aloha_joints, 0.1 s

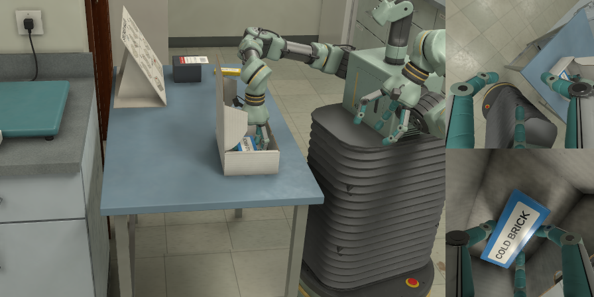R joints 106 12 -97 84 -108 107 53, 512 -8 32, 0 0 -100, -96 28 0, 66, tips 0 -51 146, 29 19 146, -31 19 145. L joints 150 74 -98 116 -109 127 -22, 358 363 246, 42 -16 -90, 81 -38 44, 81, tips 0 49 147, 42 -24 147, -42 -24 147. Torso joints 151. Base. Camera 1199 1357 867, -35 -80 -49, -92 38 3
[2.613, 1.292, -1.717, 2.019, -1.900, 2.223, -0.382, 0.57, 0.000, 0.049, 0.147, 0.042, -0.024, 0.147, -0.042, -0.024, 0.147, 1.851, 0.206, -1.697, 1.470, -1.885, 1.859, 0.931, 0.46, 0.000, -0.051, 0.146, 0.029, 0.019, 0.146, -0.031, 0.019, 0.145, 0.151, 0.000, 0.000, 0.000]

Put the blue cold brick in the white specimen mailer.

[2.613, 1.291, -1.717, 2.019, -1.900, 2.224, -0.382, 0.57, 0.000, 0.049, 0.147, 0.042, -0.024, 0.146, -0.042, -0.024, 0.146, 1.828, 0.211, -1.702, 1.485, -1.898, 1.837, 0.952, 0.35, 0.000, -0.031, 0.143, 0.027, 0.005, 0.143, -0.030, 0.007, 0.143, 0.151, 0.000, 0.000, 0.000]
